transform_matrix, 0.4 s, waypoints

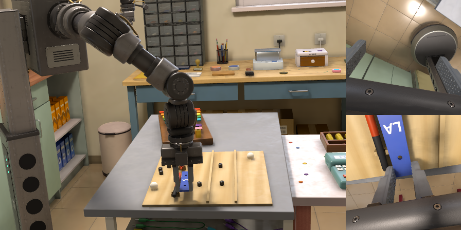R 192 -744 850, -1 -3 -100, 86 -51 1, 25. L 497 307 1156, 0 0 -100, -34 -94 0, 110. Base. Camera -385 -1871 1413, 43 86 -27, 89 -46 -7
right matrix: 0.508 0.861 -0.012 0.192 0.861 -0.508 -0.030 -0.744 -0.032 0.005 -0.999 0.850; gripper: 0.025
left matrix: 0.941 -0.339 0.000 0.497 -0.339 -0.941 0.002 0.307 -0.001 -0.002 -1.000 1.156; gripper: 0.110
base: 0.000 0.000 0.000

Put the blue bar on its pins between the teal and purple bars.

right matrix: 0.134 0.991 -0.003 0.274 0.991 -0.134 -0.023 -0.622 -0.023 0.000 -1.000 0.874; gripper: 0.020
left matrix: 0.941 -0.339 0.000 0.498 -0.339 -0.941 0.001 0.308 -0.001 -0.001 -1.000 1.155
